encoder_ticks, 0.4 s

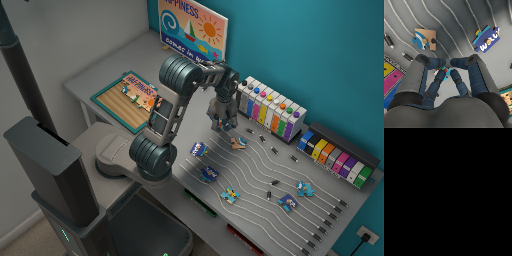R joints 84 -80 23 111 0 46 -97, 444 -187 68, 0 0 -100, -5 100 0, 22, tips 0 -21 157, 21 0 157, 0 21 158, -20 0 157. Torso joints 562. Base. Camera -429 -682 1270, 51 37 -77, 60 -80 1
3003,1135,2308,3310,2043,2573,949,22,0,-21,157,21,0,157,0,21,158,-20,0,157,562,0,0,2048

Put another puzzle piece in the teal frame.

3025,1231,2359,3241,2049,2591,896,22,0,-21,157,20,0,158,0,20,158,-20,0,157,562,0,0,2048
